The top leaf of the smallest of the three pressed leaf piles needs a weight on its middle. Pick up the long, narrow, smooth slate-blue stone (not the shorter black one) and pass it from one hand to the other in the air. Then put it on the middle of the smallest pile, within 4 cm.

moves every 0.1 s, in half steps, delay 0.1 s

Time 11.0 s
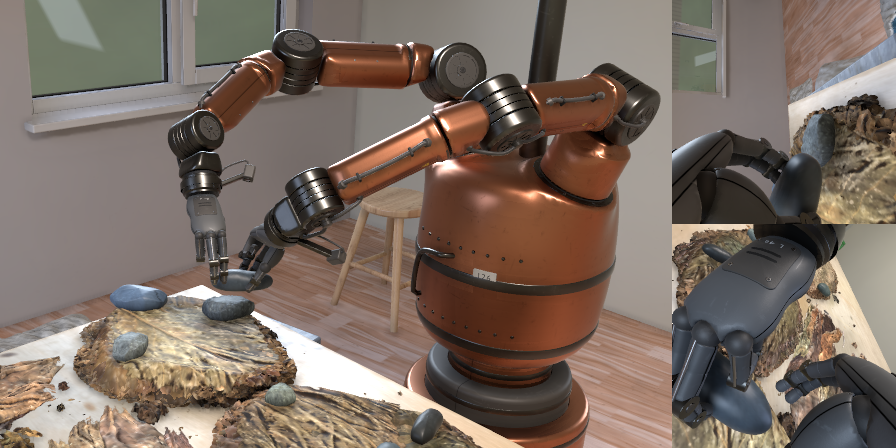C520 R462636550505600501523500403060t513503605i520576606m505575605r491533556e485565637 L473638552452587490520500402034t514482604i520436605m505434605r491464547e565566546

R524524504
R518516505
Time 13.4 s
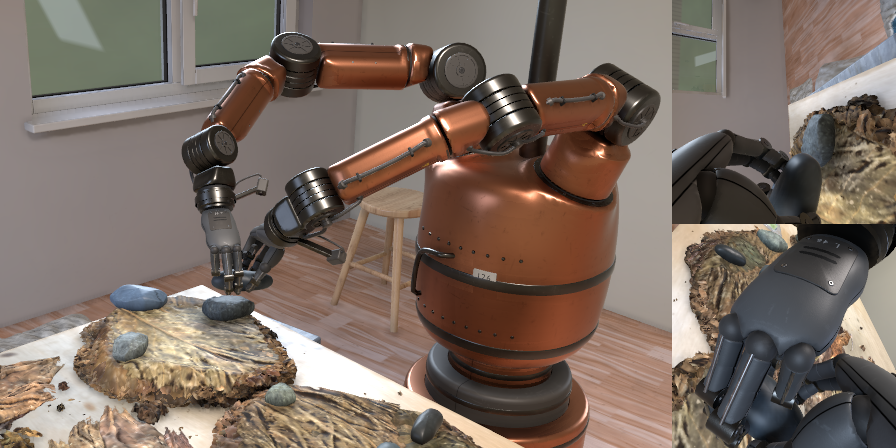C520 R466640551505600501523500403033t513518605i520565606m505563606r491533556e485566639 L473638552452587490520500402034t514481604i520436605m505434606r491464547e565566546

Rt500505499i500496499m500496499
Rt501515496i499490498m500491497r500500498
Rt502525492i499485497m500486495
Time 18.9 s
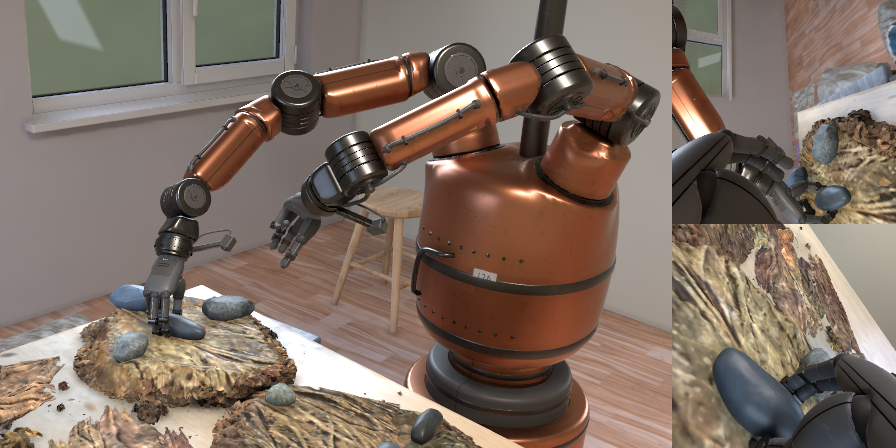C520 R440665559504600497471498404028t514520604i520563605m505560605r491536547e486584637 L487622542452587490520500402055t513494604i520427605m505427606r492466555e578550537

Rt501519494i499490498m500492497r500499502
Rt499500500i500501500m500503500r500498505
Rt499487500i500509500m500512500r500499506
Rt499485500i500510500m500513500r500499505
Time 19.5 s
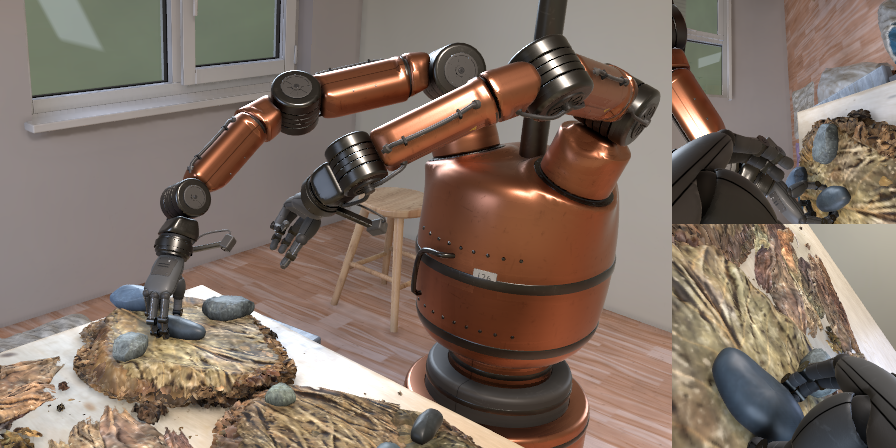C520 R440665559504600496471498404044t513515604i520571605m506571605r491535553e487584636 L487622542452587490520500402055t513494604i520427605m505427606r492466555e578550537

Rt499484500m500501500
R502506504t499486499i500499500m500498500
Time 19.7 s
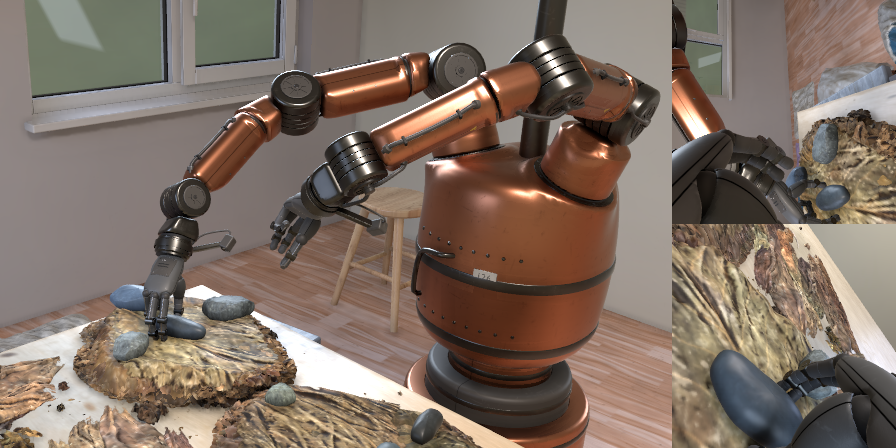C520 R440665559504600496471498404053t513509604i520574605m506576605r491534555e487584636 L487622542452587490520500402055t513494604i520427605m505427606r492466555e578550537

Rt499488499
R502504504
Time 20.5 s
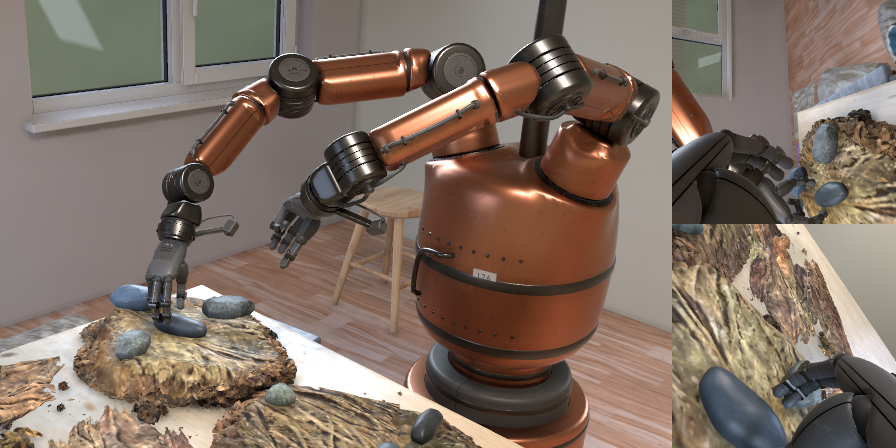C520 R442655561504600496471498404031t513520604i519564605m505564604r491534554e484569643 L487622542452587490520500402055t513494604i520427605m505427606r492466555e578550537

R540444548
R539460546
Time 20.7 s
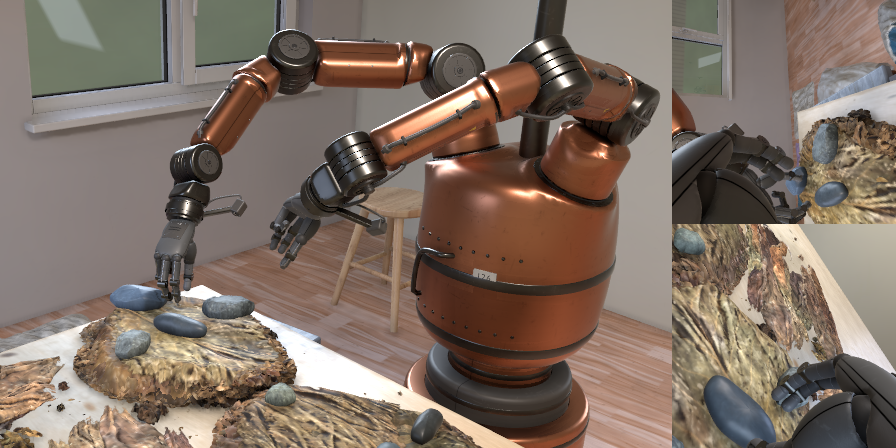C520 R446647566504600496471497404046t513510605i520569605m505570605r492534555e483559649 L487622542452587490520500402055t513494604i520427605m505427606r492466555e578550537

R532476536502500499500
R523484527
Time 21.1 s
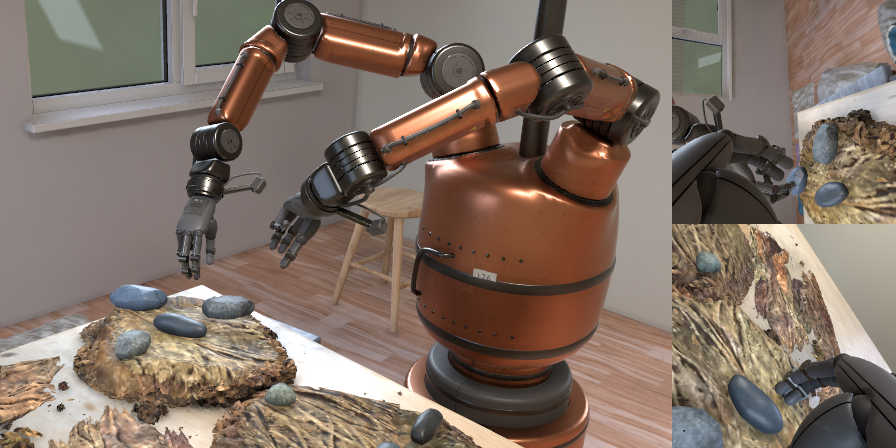C520 R452642573504600497471498404054t513506604i520573605m505573605r491534555e485551654 L487622542452587490520500402055t513494604i520427605m505427606r492466555e578550537

R500500500
hold
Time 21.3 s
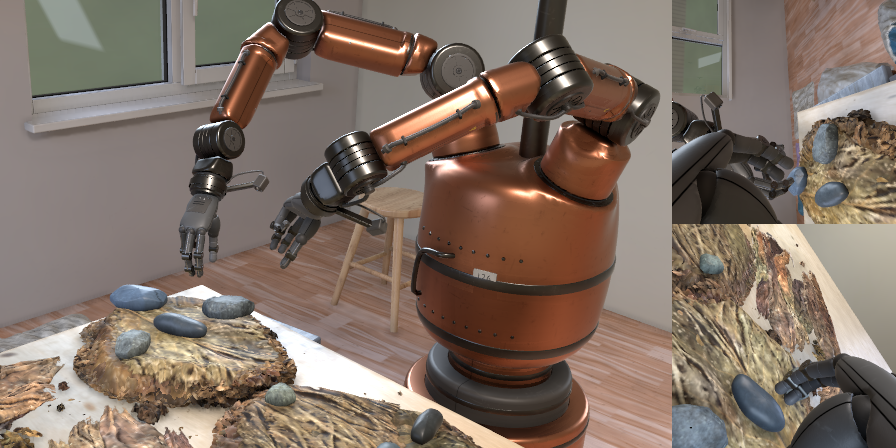C520 R452642573504600497471498404054t513506604i520573605m505573605r491534555e484551654 L487622542452587490520500402055t513494604i520427605m505427606r492466555e578550537

hold
R500498500
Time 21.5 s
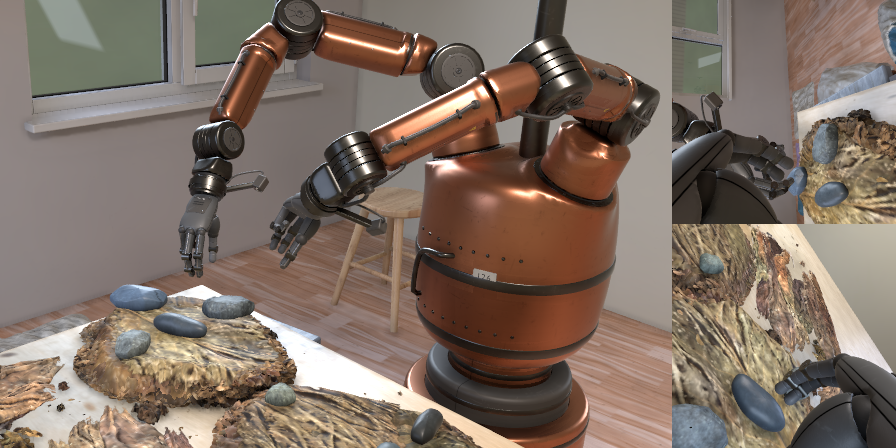C520 R452642573504600497471498404054t513506604i520573605m505573605r491534555e484551654 L487622542452587490520500402055t513494604i520427605m505427606r492466555e578550537

hold
hold
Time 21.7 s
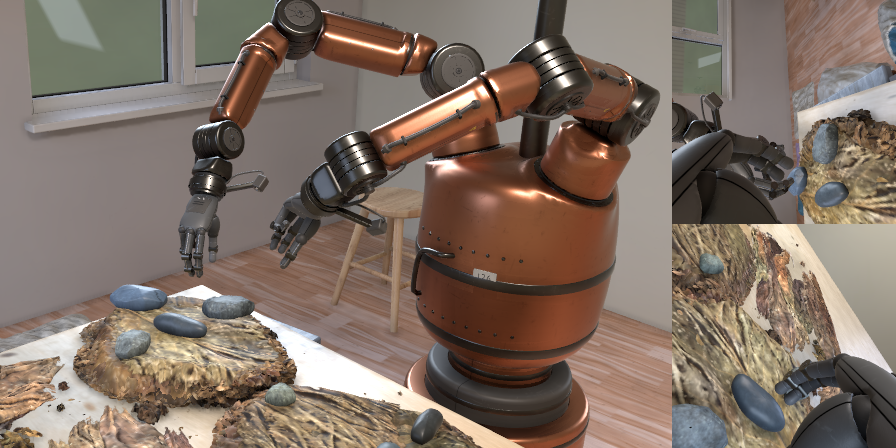C520 R452642573504600497471498404054t513506604i520573605m505573605r491534555e484551654 L487622542452587490520500402055t513494604i520427605m505427606r492466555e578550537

hold
hold
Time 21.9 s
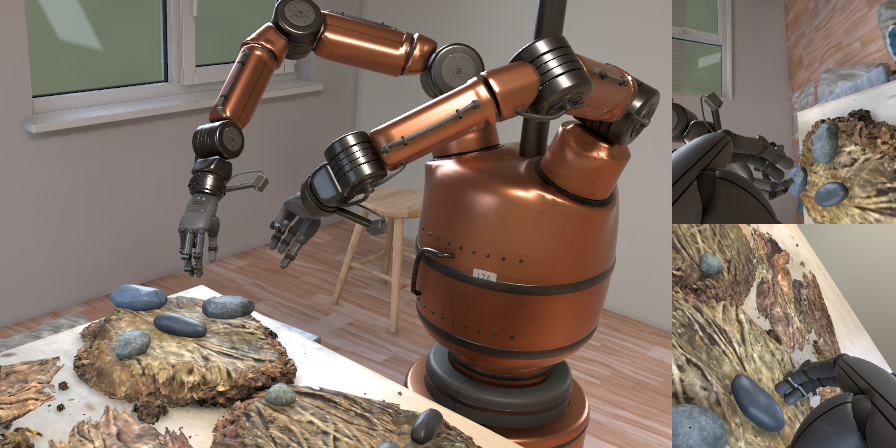C520 R452642573504600497471498404054t513506604i520573605m505573605r491534555e484551654 L487622542452587490520500402055t513494604i520427605m505427606r492466555e578550537

done
